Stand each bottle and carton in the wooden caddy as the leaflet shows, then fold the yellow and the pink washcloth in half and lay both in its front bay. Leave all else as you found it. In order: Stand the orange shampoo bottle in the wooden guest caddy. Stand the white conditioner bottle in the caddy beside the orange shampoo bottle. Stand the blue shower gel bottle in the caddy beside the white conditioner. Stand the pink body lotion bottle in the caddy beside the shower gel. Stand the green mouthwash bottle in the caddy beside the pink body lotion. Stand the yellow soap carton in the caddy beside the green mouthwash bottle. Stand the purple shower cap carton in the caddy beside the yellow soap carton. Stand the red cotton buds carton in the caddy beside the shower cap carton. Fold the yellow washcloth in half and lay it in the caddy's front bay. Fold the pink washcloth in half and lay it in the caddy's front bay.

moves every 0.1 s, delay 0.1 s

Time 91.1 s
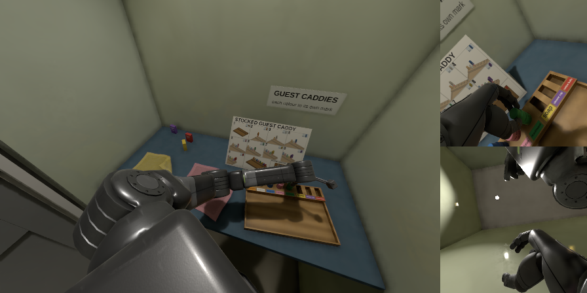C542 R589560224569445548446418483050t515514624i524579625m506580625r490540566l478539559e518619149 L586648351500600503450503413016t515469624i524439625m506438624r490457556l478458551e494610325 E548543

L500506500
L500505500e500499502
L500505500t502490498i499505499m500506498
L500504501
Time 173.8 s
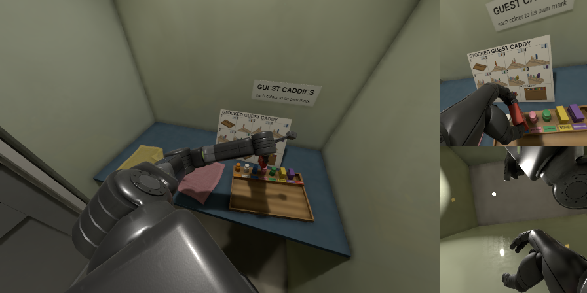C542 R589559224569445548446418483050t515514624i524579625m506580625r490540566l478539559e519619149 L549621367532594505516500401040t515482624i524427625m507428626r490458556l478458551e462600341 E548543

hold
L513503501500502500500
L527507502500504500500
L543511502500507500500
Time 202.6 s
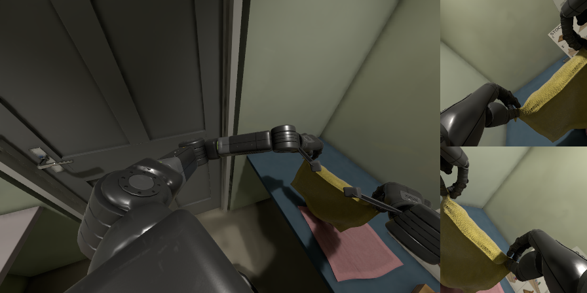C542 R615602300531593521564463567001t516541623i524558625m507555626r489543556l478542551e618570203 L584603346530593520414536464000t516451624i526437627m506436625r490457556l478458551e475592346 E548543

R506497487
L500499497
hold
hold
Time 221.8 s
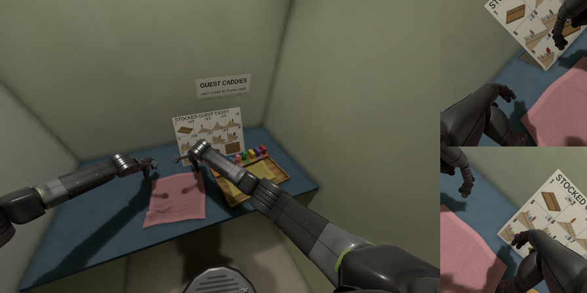C543 R466650378501600500457500590073t515503624i524591625m506592626r490540566l479539559e536600304 L413650364500600500507500400073t515498624i524410626m506409625r490460565l479461559e379575274 E494543

hold
hold
R500511501t500504500i500495500m500496499e498496503 L500511501t500496500i500503500m500504500
R501523503t500505500i500494500e498492505 L500523502t500495500i500504500m500505500
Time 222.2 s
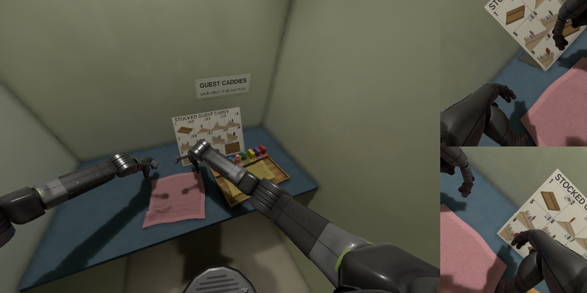C542 R465650378500600500457500590073t515503624i524591625m506591626r490540566l479539559e536600304 L413650364500600500507500400073t515497624i524410626m506409625r490460565l479461559e378575274 E494543

R503533503t500505500i500494500m500495500e496491505 L500533502t500495500m500505500
R503533503t500505500i500494500m500495500e492492503 L499533502t500495500i500504500m500505500
R502529501t500505500i500494500m500495500e490493501 L500529501t500495500i500504500m500505500
R502523500t500504500i500495500m500495500e490495500 L500524499t500495500i500504500m500505500
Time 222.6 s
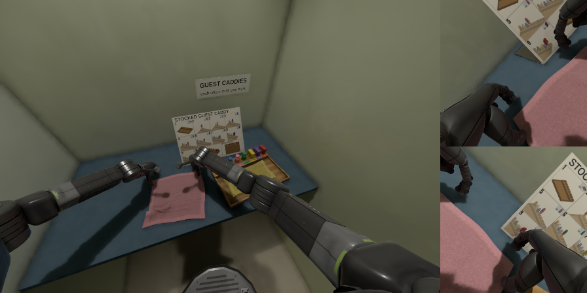C542 R466662379501600500457501590059t515509624i524582625m506585625r490540566l479539559e535597306 L412662365500600500507500400061t515491624i524415626m506416625r490460565l479461559e382580276 E494543

R502512500t500504500i500495500m500495500e494496500 L500513498t500496500i500504500m500505500
Rt500504500i500495500m500495500e497497499 Lt500496500i500505500m500505500
Ri500495500m500495500 Li500505500m500505500
R501500499500499500500t499505500i500495500m500495500 Lt500496500i500505500m500505500
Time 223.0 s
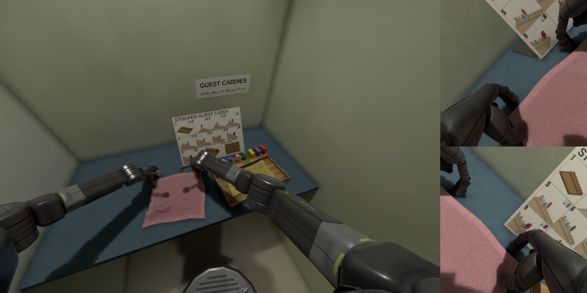C542 R466666380500600500457500590050t516512624i524576625m506578625r490540566l479539559e532596307 L412666365500600500507500400051t515487624i524421626m506422625r490460565l479461559e383583277 E494543

Ri500496500m500495500 Lt500495500i500506500m500505500
Rt499505500i500496500m500495500 Li500506500m500505500
Ri500496500m500495500 Li500506500m500505500
Rt500506500i500496500m500496500 Lt500494500i500506500m500505500
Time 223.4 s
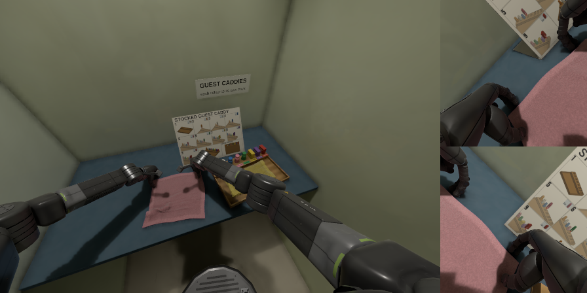C542 R466666380500600500456501590042t515513625i524570625m506571625r490540566l479539559e532596307 L412666365500600499507499400043t515487624i524429626m506430625r490460565l479461559e384583277 E494543

Ri500496500m500496500 Li500506500m500505500
Rt500507500i500496500m500496500 Li500506500m500505500
Rt500502499i500496500m500496500 Lt500499500i500506500m500505500
Ri500496500m500496500 Li500506500m500505500
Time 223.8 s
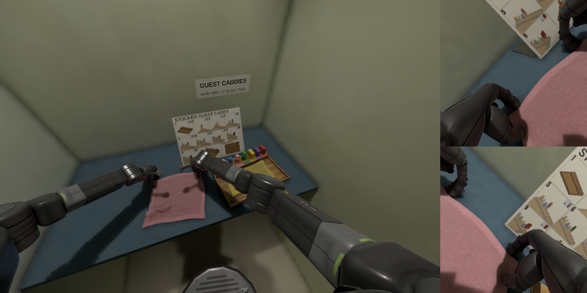C542 R466666380500600499456501590037t516514625i524565625m506567625r490540566l479539559e532596307 L412666365500600499507499400036t515487625i524435626m506435625r490460565l479461559e384583277 E494543

Ri500495500m500495500 Li500507500m500505500
Rt499502500i500495500m500495500 Li500507500m500505500
Ri500495500m500495500 Li500507499m500505500
Ri500495500m500495500 Li500508499m500505500
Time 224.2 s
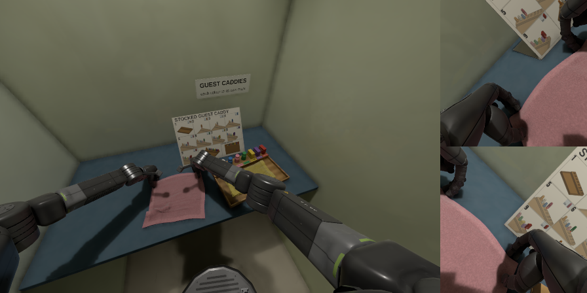C542 R466666380500600500456501590033t516512624i524560625m506561625r490540566l479539559e532596306 L412666365500600499507499400031t515488625i524443626m506442625r490460565l479461559e384583277 E494543

Ri500495500m500495500 Li500507499m500505500
Ri500494500m500495500 Li500506500m500505500
Ri500494500m500495500 Li500505499m500505500
Ri500493499m500495500 Lm500505500
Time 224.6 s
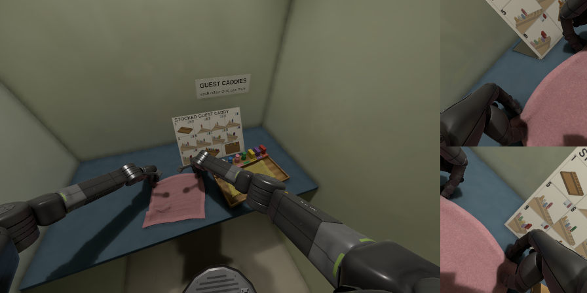C542 R466666380500600500456501590026t515513624i524554626m506554625r490540566l479539559e532596306 L412666365500600499507499400023t515488625i524451625m506449626r490460565l479461559e384583277 E494543

Ri499493498m500495500 Lt500493500m500501500
Rm500495500 Lt500484498i498505498m500504497r500500499l500500499
Rt500510500m500499499 Lt501475496i497508497m499507496r500500497l500500497
Rt500518498i498495498m500496497r500500498l500500499 Lt502471494i496509496m499510495l501500497
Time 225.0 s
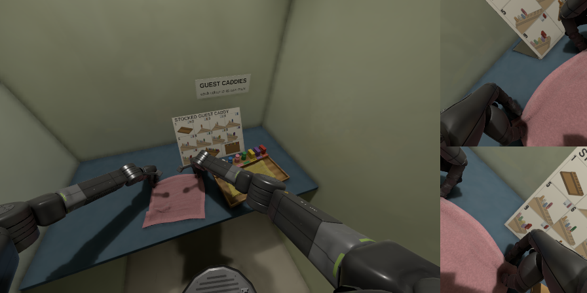C542 R466666380500600500456501590020t515513624i524547625m506549626r490540566l479539559e532596306 L412666365500600499507499400014t515483624i523455624m506452624r490460565l479461559e384583277 E494543

Rt501526495i497492497m499492495r500500497l501500497 Lt502476494r500500497l501499497
Rt502527494i497491496m499491495 Lm499506498r500500497l501499497
Rm499492497r500500497l501501497 Lt502480494
Rt501519495r500500497 Lt502479494r500499497l500500498
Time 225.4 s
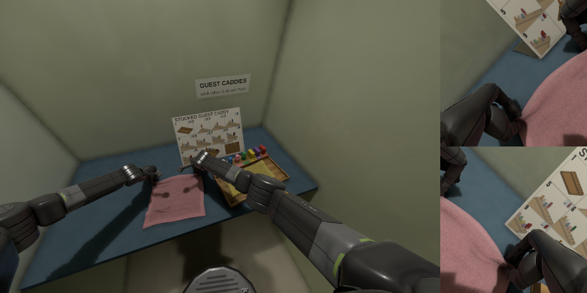C542 R466666380501600500456501590003t516526623i523545624m505544622r490540563l479539557e532596307 L412666365500600499507499400000t515473623i521457623m506459622r490460561l479460555e384583277 E494543

R501489499501500501500t501520495m499493497l500500498 L501490499l500500498
R501475497t501522494r500501497l500500498e519496508 L502475498r500499497l500499498
R502458494502500501500l500501498 L503458496503500501500
R502448491504500501500r500501497l500501498 L504447492504500501500r500499498l500499499
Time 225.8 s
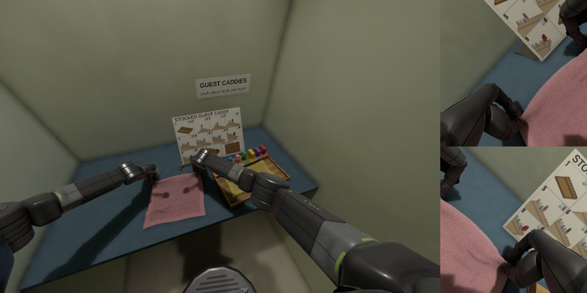C543 R466661379500600500456500590003t516527624i524546624m507544624r490541559l479540554e536596307 L412661365500600500507500400000t516472623i522457623m506458623r490459558l479460552e383581276 E494543

R503440489506500502500l500501498 L504440489507500502500l500499499
R503439487509500503500r500501498 L504438488509501502500r500499499
R504437487511500503500l500501499 L505438487511500503500i498507497e482479480
R503437487512500503500r500501499 L505438487512500503500e484479481
